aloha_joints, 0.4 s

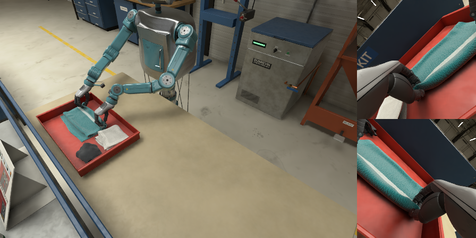R joints 48 16 -49 74 6 -60 49, 637 -135 852, 18 -1 -98, 98 -4 18, 7, tips 15 37 123, 21 59 125, 4 60 124. L joints 53 13 -56 67 10 -56 49, 648 95 852, 17 -1 -99, -98 4 -17, 7, tips 17 -37 124, 21 -59 125, 4 -59 125. Torso joints 336. Base. Camera 1008 1008 1675, -56 -49 -67, -66 75 1
[0.934, 0.222, -0.976, 1.167, 0.182, -0.969, 0.857, 0.07, 0.017, -0.037, 0.124, 0.021, -0.059, 0.125, 0.004, -0.059, 0.125, 0.836, 0.280, -0.852, 1.288, 0.107, -1.042, 0.852, 0.07, 0.015, 0.037, 0.123, 0.021, 0.059, 0.125, 0.004, 0.060, 0.124, 0.336, 0.000, 0.000, 0.000]

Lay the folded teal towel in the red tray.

[0.965, 0.218, -0.965, 1.170, 0.221, -1.006, 0.826, 0.29, 0.015, -0.022, 0.124, 0.021, -0.070, 0.125, 0.004, -0.069, 0.125, 0.866, 0.274, -0.839, 1.293, 0.138, -1.085, 0.829, 0.30, 0.015, 0.023, 0.124, 0.021, 0.070, 0.125, 0.004, 0.070, 0.125, 0.336, 0.000, 0.000, 0.000]
